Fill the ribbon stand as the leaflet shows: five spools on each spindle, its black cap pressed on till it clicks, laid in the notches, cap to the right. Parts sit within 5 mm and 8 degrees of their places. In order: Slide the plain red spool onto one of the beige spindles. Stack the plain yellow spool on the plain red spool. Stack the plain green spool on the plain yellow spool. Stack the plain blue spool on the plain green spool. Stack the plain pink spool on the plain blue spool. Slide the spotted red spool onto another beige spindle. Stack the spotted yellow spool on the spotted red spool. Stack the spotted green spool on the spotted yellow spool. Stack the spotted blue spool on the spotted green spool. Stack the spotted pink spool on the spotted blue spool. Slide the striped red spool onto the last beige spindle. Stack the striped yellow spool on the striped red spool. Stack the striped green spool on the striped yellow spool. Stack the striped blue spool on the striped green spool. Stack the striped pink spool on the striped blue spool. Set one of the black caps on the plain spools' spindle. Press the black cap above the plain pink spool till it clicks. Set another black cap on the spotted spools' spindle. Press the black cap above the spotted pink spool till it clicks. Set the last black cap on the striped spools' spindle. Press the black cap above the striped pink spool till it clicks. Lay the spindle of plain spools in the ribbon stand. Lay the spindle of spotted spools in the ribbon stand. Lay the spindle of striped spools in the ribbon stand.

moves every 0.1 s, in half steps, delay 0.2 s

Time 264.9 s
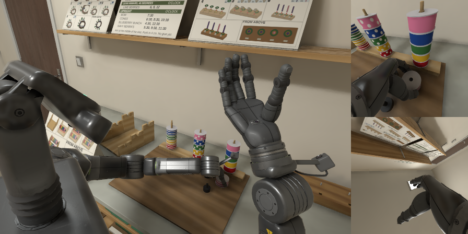C525 R535514340490401502472504596096t515488623i521606624m504606625r487607622l472604602e546633287 L554661432546588507516500401052t516489625i524421625m506421625r490460564l479461557e458630412

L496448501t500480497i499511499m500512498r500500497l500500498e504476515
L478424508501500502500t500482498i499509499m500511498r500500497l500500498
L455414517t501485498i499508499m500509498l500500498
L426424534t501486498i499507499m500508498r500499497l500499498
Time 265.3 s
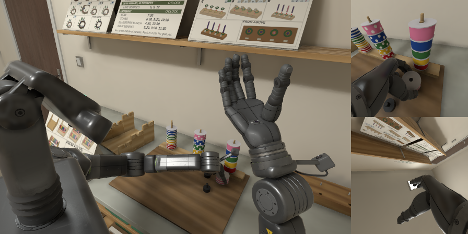C525 R535514340490401502472504596096t515488623i521606624m504606625r487607622l472604602e546633287 L554655433546588507516500401052t515489625i524422625m506422625r490460560l479460555e458628413

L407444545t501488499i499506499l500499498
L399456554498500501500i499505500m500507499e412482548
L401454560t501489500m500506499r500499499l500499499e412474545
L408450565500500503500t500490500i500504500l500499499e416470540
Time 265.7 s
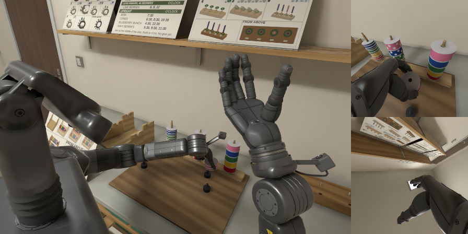C525 R535514340489401502472505596096t515488623i521606624m504606625r487607622l472604602e546633287 L539641440546589508516500401052t515490624i524423625m506422625r490459557l479459552e449624421

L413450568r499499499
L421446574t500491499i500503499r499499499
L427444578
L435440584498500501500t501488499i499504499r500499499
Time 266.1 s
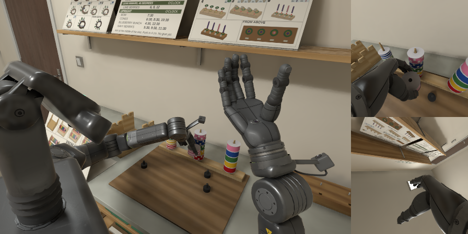C525 R535514340489401502472505596096t515488623i521606624m504606625r487607622l472604602e546633287 L520632454545589507516500401053t515490625i524423626m506422626r490458556l478458551e431618429

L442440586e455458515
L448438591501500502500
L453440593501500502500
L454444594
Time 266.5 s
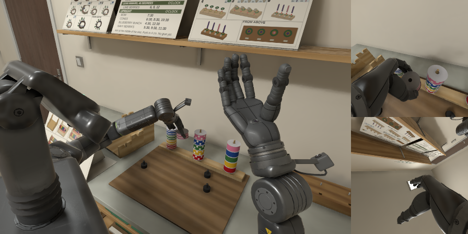C525 R534514340489401502472505596096t515488623i521606624m504606625r487607622l472604602e546633287 L507620471544590506516499401053t515490624i524423625m506422626r490457556l478458551e420611433

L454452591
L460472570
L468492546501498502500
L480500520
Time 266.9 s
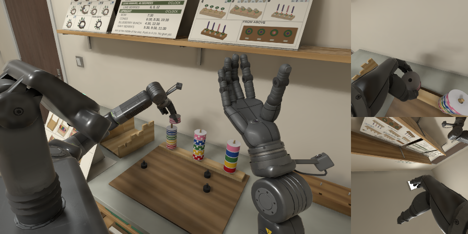C525 R535514340489401502472505596096t515488623i521606624m504606625r487607622l472604602e546633286 L498611490544590506516499401053t515490624i524423625m506422626r490457556l478458551e416604435

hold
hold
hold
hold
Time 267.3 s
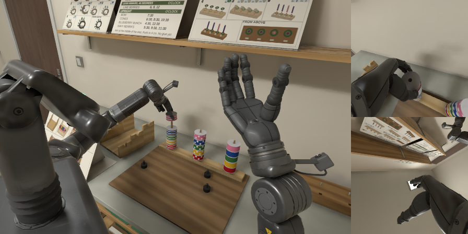C525 R534514340489401502472505596096t515488623i521606624m504606625r487607622l472604602e546633286 L495611495543590507516499401053t515490624i524423625m506422626r490457556l478458551e415603435

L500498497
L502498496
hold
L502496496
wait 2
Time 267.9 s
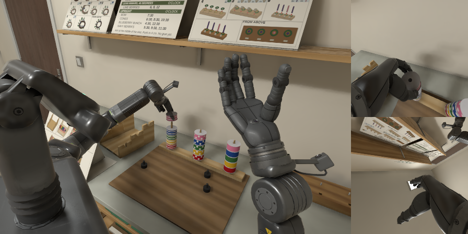C525 R535514340489401502472505596096t515488623i521606624m504606625r487607622l472604602e546633286 L495611495543590507517500401053t515490624i524423625m506422626r490457556l478458551e415603435

hold
L500500497501502507500
L503506497503502513500
L503512497503500510500
L502520496
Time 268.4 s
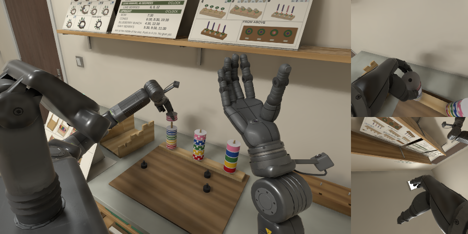C525 R534514340489401502472505596096t515488623i521606624m504606625r487607622l472604602e546633286 L495611495540591507516500401053t515490624i524423625m506422626r490457556l478458551e416603435

L500526497501500502500
L500526497
L500516497
hold
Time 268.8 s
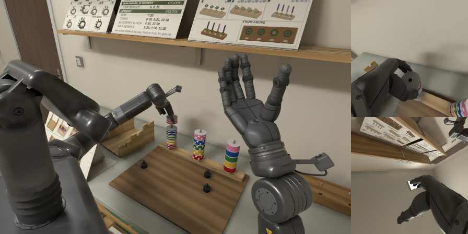C525 R535514340489401502472505596096t515488623i521606624m504606625r487607622l472604602e546633286 L496616495537593508516502401053t515490624i524423625m506422626r490457556l478458551e416604435

hold
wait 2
L497510497e493498501
L497524497
L499528496
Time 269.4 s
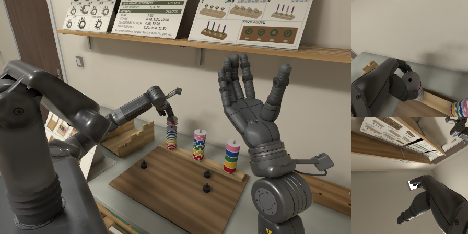C525 R535514340489401502472505596096t515488623i521606624m504606625r487607622l472604602e546633286 L496618495537593508516502401053t515490624i524423625m506422626r490457556l478458551e416605434

L500522497
L500510497
hold
hold
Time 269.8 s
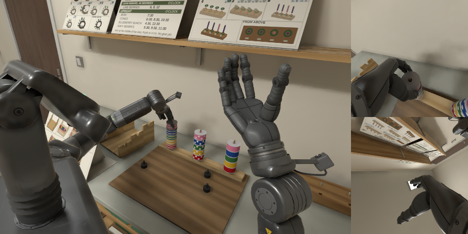C525 R534514340489401502472505596096t515488623i521606624m504606625r487607622l472604602e546633287 L496623495537593508516502401053t515490624i524423625m506422626r490457556l478458551e414607434

hold
L499498498t500494500i500502500m500503499
L496496498t501500500i500501500m500501500
L485482494t500501500i500499500m500499500
L473462489t500501500i500498500m500498500
L465442474t500502500i500497500m500497500
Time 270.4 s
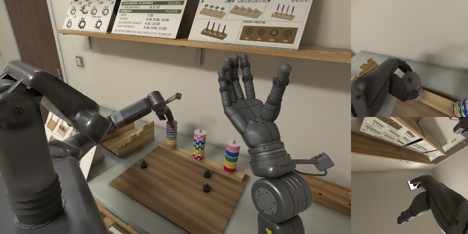C525 R535514340489401502472505596096t515488623i521606624m504606625r487607622l472604602e546633287 L495624495537593508516502401054t515490624i524422625m506421625r490457556l478458551e414607434

L471438456t500503500i500497500m500497500
L508462435498500504500t500503500i500497500m500497500
L548494420498500510500t500501500i500496500m500496500r500501502l500501501
L573516412496500514500t500498500r500501504l500502504
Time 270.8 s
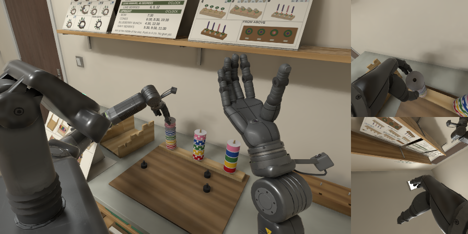C525 R534514340489401502472505596096t515488623i521606624m504606625r487607622l472604602e546633287 L490615491537592509516503401059t516493624i524419625m506418626r490457556l478458551e409604434

L575520413496500514500r500503504l501503504e575510499
L574520414496500511500r500501505l501501505e577508495
L570520415496500511500t499499500e576510491
L567524412496500511500r500500503l500500503e579512485
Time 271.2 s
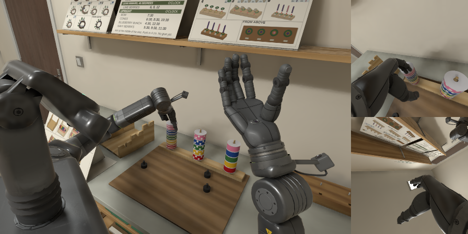C525 R535514340490401502472504596096t515488623i521606624m504606625r487607622l472604602e546633287 L501616474530595507516502401063t516493624i524415625m507415626r490459559l478460554e420606434

L565530413498500513500r500500502
L564536415498500513500r500500502l500500502
L561544414498500513500r500500502
L557550415498500513500r500500502e568516472
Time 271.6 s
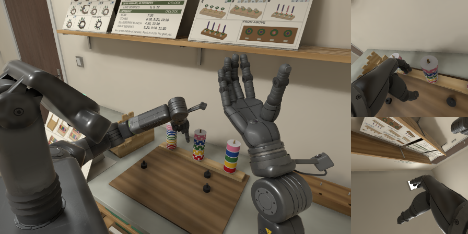C525 R534514340489401502472505596096t515488623i521606624m504606625r487607622l472604602e546633287 L515622457522597505516501401062t515492624i524415625m507415626r490460563l478461558e436608432

L552554416496500511500e559502477
L546558422498500510500e553494479
L542562423498502510500e551500473
L539570425496502511500e551512467
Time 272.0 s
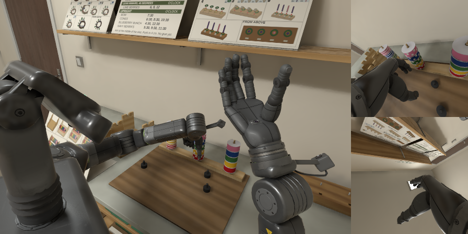C525 R535514340490401502472504596096t515488623i521606624m504606625r487607622l472604602e546633287 L526632440514599503517501401062t515492624i524415625m507415626r490460566l478461559e450611426

L534570429496500511500e550518463
L523556447498500510500e537522469
L513536466
L504518483
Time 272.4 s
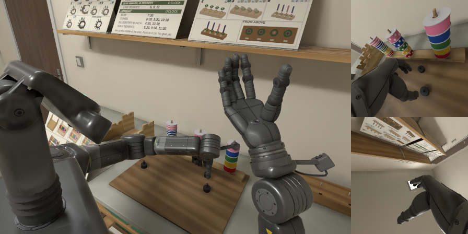C525 R535514340490401502472504596096t515488623i521606624m504606625r487607622l472604602e546633287 L534646425506600501516500401062t515492624i524415625m507415626r490460566l478461559e460612420

L502506493
hold
L499498498498500501500
hold
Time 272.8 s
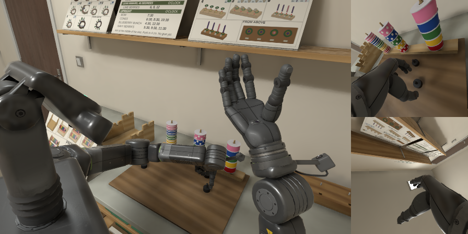C525 R535514340490401502472504596096t515488623i521606624m504606625r487607622l472604602e547633287 L536652421504600501516500401062t515492624i524415625m507415626r490460566l478461559e463615417

hold
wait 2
L497498500
L496498501
hold
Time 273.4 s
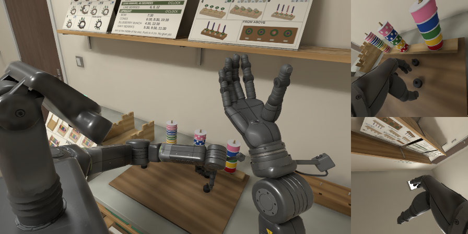C525 R535514340490401502472504596096t515488623i521606624m504606625r487607622l472604602e546633287 L536652420503600500516500401062t515492624i524415625m507415626r490460566l478461559e464615417

hold
hold
L497512500t500494500i500506500m500506500
L497526500t500489500i500512500m500511500
L497542500t500488500i500512500m500512500
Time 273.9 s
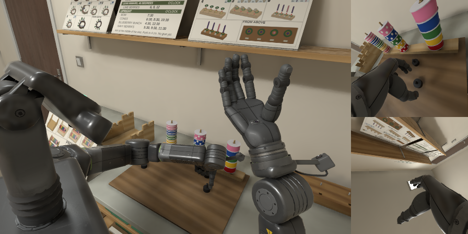C525 R535514340489401502472504596096t515488623i521606624m504606625r487607622l472604602e546633287 L536652421503600500516500401062t515492624i524415625m507415626r490460566l478461559e463615417

L498546501t500489500i500512500m500513500
L497540500t500490500i500512500m500513500
L497526500t500490500i500505500m500506500
L499510498t500495500i499505500m500505500
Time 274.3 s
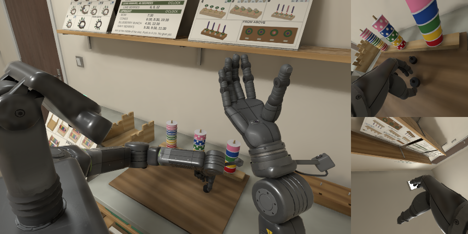C525 R535514340490401502472505596096t515488623i521606624m504606625r487607622l472604602e546633287 L536659421503600500516499401037t515480624i524428625m507428626r490460566l478461559e462618416

Lt501491497i499505498m500505497r500500499l501500499
Lt502481493i498512496m499511495r500500497l501500497
Lt503475491i498513495m499512494
Lt502479494i498510497m499509497r500500497
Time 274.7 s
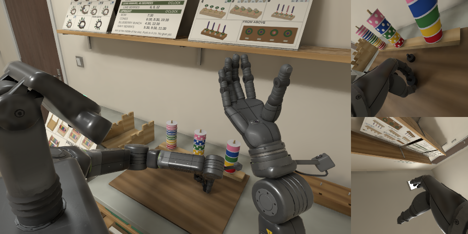C525 R535514340489401502472504596096t515488623i521606624m504606625r487607622l472604602e546633287 L536663421503600500516500401025t515475625i524434626m507435626r490460566l478461559e462620415

L499494498t502481494r500500497l501500498
L499476498502506499500i499511497l501499498
L500450500502512499500t502481495r500500497l500500498
L505422506500520500500t501482495i499511497l500500498e495458522
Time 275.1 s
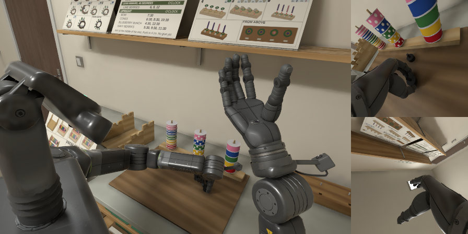C525 R535514340490401502472504596096t515488623i521606624m504606625r487607622l472604602e546633287 L536663421503600500516500401023t515474624i523435625m506436625r490460562l479461556e462620415

L513404512500526500500t501483495i498510497r500499497l500500498e499444524
L526398525500530500500e504438520
L538404536500530500500t502484496i498509498m500507498r500499498l500499498
L546408542500530500500
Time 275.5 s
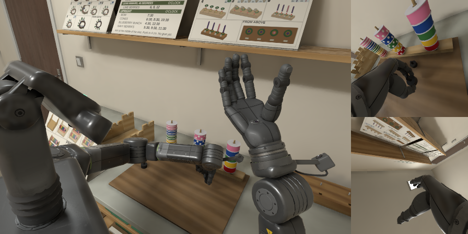C525 R535514340489401502472504596096t515488623i521606624m504606625r487607622l472604602e546633287 L537649422504600500503500400023t515474624i524435625m506436625r490460559l479460553e461613419

L546410542500530500500t501484496r499499499
L546408542500530500500t501482495i499510497m500508497l500499499
L546408542500530497500t501480494i499511496m500509496r500499499
L546408542500530497500t502479494i498512496m500510496r500498499
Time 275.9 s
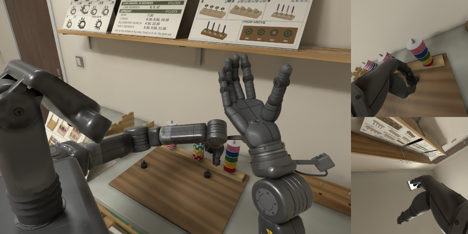C525 R535514340490401502472505596096t515488623i521606624m504606625r487607622l472604602e546633286 L546631430503600499482500402023t515474624i524435625m506436625r490459557l479459551e464601421

L547410544502530499500i498511497
L552416545502530499500m500509496
L553430547502528499500
L545458541502522499500
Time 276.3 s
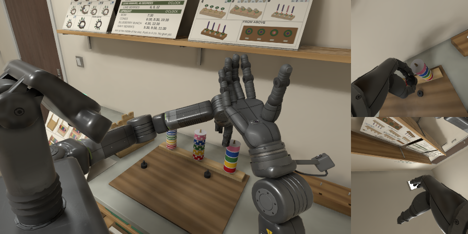C525 R535514340490401502472504596096t515488623i521606624m504606625r487607622l472604602e546633286 L556613439503600498461499408023t514474624i524436625m506437625r490457556l478458551e469589419

L534486531502516499500
L520500517t502481495m500508497
hold
Lt502484496i499509497m500507498
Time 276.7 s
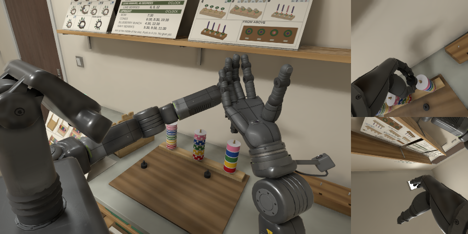C525 R535514340490401502472504596096t515488623i521606624m504606625r487607622l472604602e546633286 L565604448502600498447499415023t514474624i524436625m506436625r490457556l478458551e477579411

Lt501487497i499507498m500505498
hold
Lt501487497
hold
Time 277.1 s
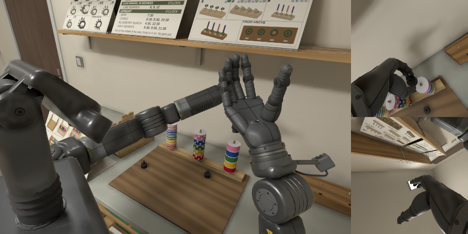C525 R535514340490401502472504596096t515488623i521606624m504606625r487607622l472604602e546633286 L566604449503600498446500416023t514474624i524436625m506436625r490457556l478458551e478579410

L496500498
hold
hold
hold
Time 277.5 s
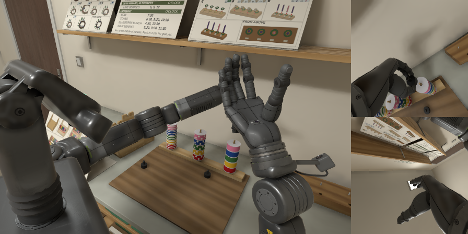C525 R535514340490401502472504596096t515488623i521606624m504606625r487607622l472604602e546633286 L566604449503600498446500416024t514474624i524436625m506436625r490457556l478458551e478579410

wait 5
L500518497500500497500
L502538496
L500548497
L499540498e492520509
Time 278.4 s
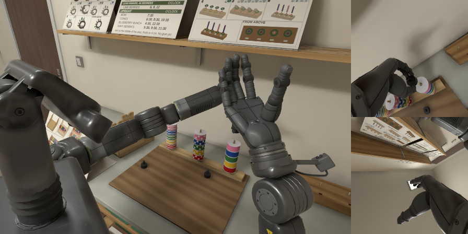C525 R535514340489401502472504596096t515488623i521606624m504606625r487607622l472604602e546633286 L566605449503600498446500416024t514474624i524436625m506436625r490457556l478458551e478580411

L499528498
L496512498
L499502496
L497504497
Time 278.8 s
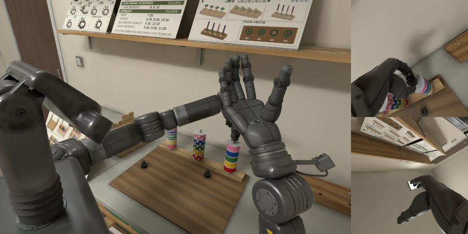C525 R535514340490401502472505596096t515488623i521606624m504606625r487607622l472604602e546633287 L567614449504600498446501416024t514474624i524436625m506436625r490457556l478458551e476585413

L499508498
L497510500
L497508500t502487497
hold
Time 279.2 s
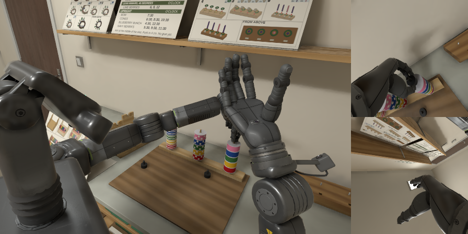C525 R535514340489401502472504596096t515488623i521606624m504606625r487607622l472604602e546633287 L567615448504600498446501416024t514474624i524436625m506436625r490457556l478458551e476586413

hold
hold
hold
L499500498t501490498i499506498m500504499
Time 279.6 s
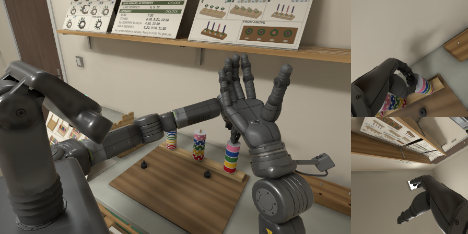C525 R535514340490401502472504596096t515488623i521606624m504606625r487607622l472604602e546633287 L567617448504600498446501416024t515475624i524436625m506436625r490457556l478458551e475587413

L499502498t500496500i500502500m500501500
L497504497t500501500i500499500m500499500
Lt500501500m500499500
Lt500502500i500498500m500498500
L497494500t500502500i500498500m500497500
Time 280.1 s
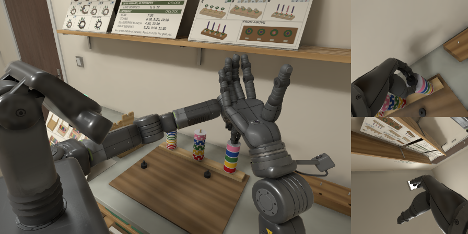C525 R535514340490401502472504596096t515488623i521606624m504606625r487607622l472604602e546633287 L567618448504600498446501416026t514476625i524435626m506435625r490457556l478458551e475587413

L497478500t500505500i500492500m500492500r500501501l500501501
L497460497t500507500i500490500m500490500r500500503
L495450494t501505500r500501504l500501504
L488454489r500502507l501501503
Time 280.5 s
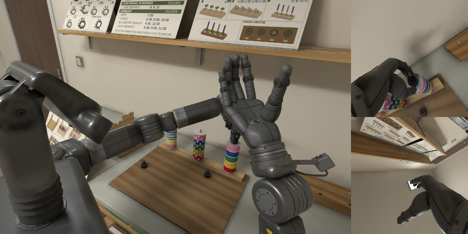C525 R535514340490401502472505596096t515488623i521606624m504606625r487607622l472604602e546633287 L567615448504600498446501416035t514480624i524429626m506429625r490457556l478459551e475587413

L476468478i499499500l501501506
L467486470r500500503
L469500476r500500502l500501504
L483506486r500500502l500500502
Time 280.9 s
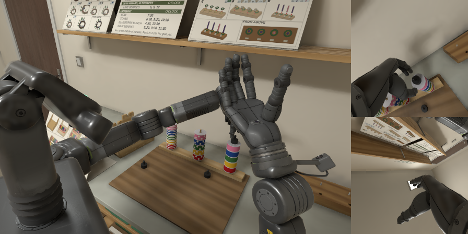C525 R535514340489401502472504596096t515488623i521606624m504606625r487607622l472604602e546633287 L564608445504600499446501416045t515483624i524423626m506424625r490459563l479460556e474584414

L495508494
L497512497r500501501
L497512497
L497514497
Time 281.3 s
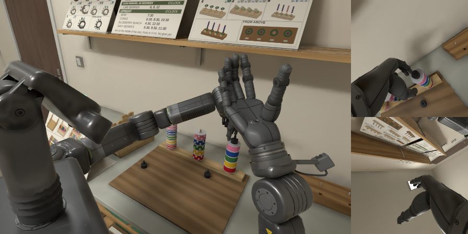C525 R535514340489401502472505596096t515488623i521606624m504606625r487607622l472604602e546633287 L561609443504600498446501416045t515484624i523423626m506424625r490459565l478461559e470587418

L497520500
L498526501
L498526501i501500500
hold
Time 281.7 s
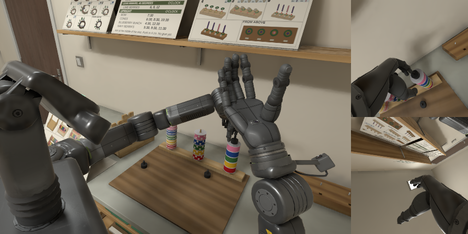C525 R534514339489401502472504596096t515488623i521606624m504606625r487607622l472604602e546633287 L561610443506600499446503416045t515484624i523423625m506424625r490460566l478461559e470588418

hold
L497508500t500505500i500494501m500494500
L497496500t500508500i500490501m500491500
L499488498i500489501
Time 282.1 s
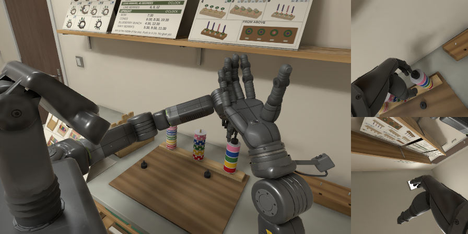C525 R534514339489401502472504596096t515488623i521606624m504606625r487607622l472604602e546633287 L561610443506600500446503416045t515484624i524423625m506423625r490460566l478461559e470588418

L496484498i500492500
L477484498i500498500
L458496496i500502500e461506528
L446532498i500503500
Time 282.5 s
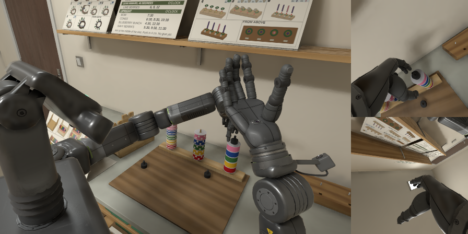C525 R535514340490401502472505596096t515488623i521606624m504606625r487607622l472604602e546633287 L561609443504600498446501416063t515491624i524411626m507415625r490460566l478461559e470587418

L446568498
L452592502
L459596501i500501500
L463596497
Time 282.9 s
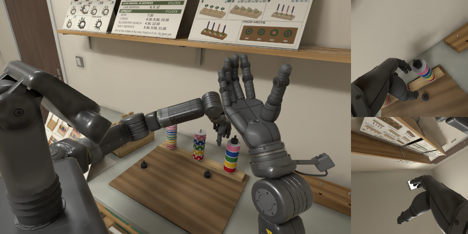C525 R534514340489401502472505596096t515488623i521606624m504606625r487607622l472604602e546633287 L551617443504600499446501416062t515492624i524414626m506415625r490460566l478461559e461592424

L465598496
L469598497498500501500e461544507
L473594499
L480572498
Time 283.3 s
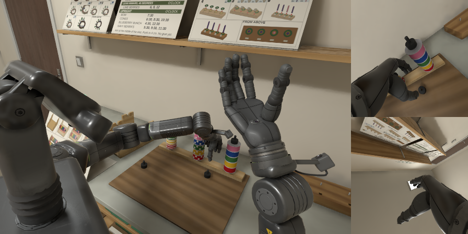C525 R535514340489401502472505596096t515488623i521606624m504606625r487607622l472604602e546633287 L543637443504600498446501416062t515492624i524415626m506415625r490460566l478461559e451604428

L485548497
L493522498
L496508498
L499500498
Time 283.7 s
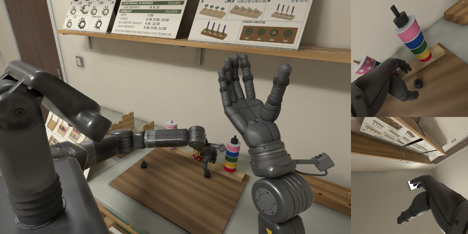C525 R535514340489401502472505596096t515488623i521606624m504606625r487607622l472604602e546633287 L540651443503600498446500416062t515492624i524415626m506415625r490460566l478461559e446611428

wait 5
L500496497
hold
hold
hold
L500510497t500495500i500504500m500506500
L500526497t500489500i500510500m500511500
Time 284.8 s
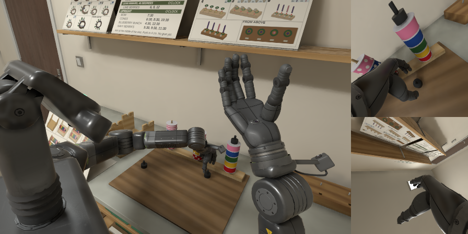C525 R535514340489401502472505596096t515488623i521606624m504606625r487607622l472604602e546633287 L540652443503600498446500416062t515492624i524415626m506415625r490460566l478461559e445611428

L500542497501500502500t500488500i500511500m500512500
L500546500t500489500i500512500m500512500
L500538500t500490500i500513500m500513500
L499526498t500490500i500507500m500506500
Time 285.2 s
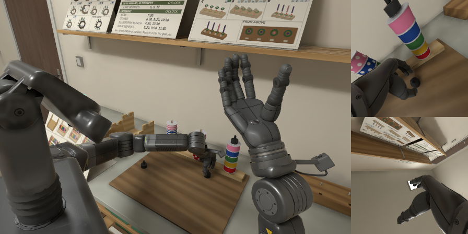C525 R535514340489401502472505596096t515488623i521606624m504606625r487607622l472604602e546633287 L540658443503600498446500416041t515481625i524425626m506426626r490460566l478461559e446614427

Lt500495500i500507500m500505500
Lt500495498i499504498m500504498
Lt501485495i498509497m499510496r500499498l500500498
Lt502482495i498509497r500500497l501500497
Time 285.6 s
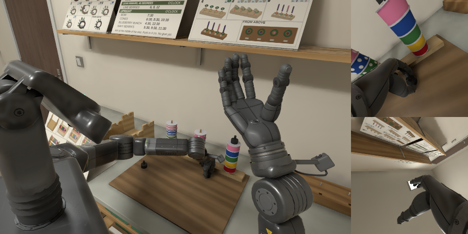C525 R535514340489401502472505596096t515488623i521606624m504606625r487607622l472604602e546633287 L540663443503600498446500416026t515475625i524434626m507433626r490460566l478461559e445616426

Li499507498r500500497
L500494497t501482495r500500497l501499498
L499474498t501483495r500500497l501499498
L499446498500496500500l500500498e505474509
